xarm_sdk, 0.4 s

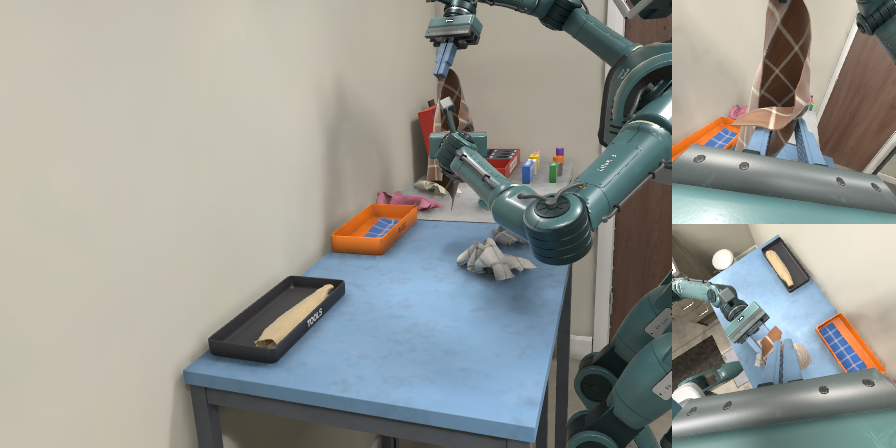R 485 12 414, 18 52 -84, 94 -34 -1, 2. L 442 42 273, 21 -98 -3, -98 -21 -1, 32. Base. Camera 125 1398 499, 40 -87 -28, -92 -40 -7
right.set_servo_cartesian([484.6, 12.2, 413.8, -179.5, -33.3, 70.1])
right.set_gripper_position(14)
left.set_servo_cartesian([442.2, 42.3, 272.9, -159.8, -87.9, -98.1])
left.set_gripper_position(246)
base.move(0.0, 0.0, 0.0)

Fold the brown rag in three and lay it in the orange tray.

right.set_servo_cartesian([486.3, 11.4, 412.4, -179.7, -42.8, 68.8])
right.set_gripper_position(0)
left.set_servo_cartesian([436.0, 86.2, 265.1, -159.0, -87.4, -101.4])
base.move(0.0, 0.2, 0.0)
